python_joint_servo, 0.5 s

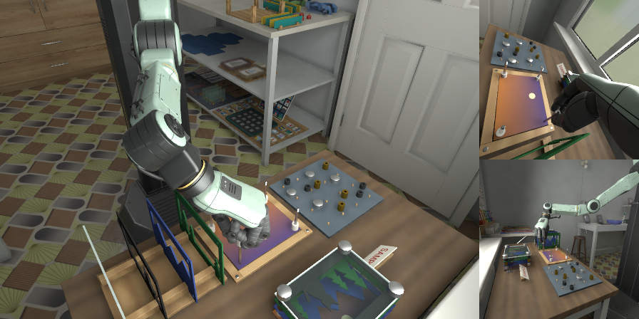R joints 25 45 47 36 -84 -78, 738 -164 814, -1 0 -100, 62 79 0, 4, tips 20 43 149, 31 66 150, 8 68 150, -14 51 68. Torso joints 614. Base. Camera 1060 -389 1304, -65 45 -61, 57 82 1
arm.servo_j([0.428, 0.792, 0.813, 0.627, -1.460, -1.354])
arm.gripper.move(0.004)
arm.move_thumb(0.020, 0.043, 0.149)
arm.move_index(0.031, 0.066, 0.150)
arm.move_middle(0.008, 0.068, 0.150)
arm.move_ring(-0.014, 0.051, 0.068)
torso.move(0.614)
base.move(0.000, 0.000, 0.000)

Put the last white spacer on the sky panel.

arm.servo_j([0.429, 0.840, 0.554, 0.655, -1.285, -1.488])
arm.gripper.move(0.000)
arm.move_thumb(0.020, 0.056, 0.145)
arm.move_index(0.029, 0.059, 0.148)
arm.move_middle(0.008, 0.061, 0.147)
arm.move_ring(-0.013, 0.051, 0.068)
base.move(0.000, 0.000, -0.001)
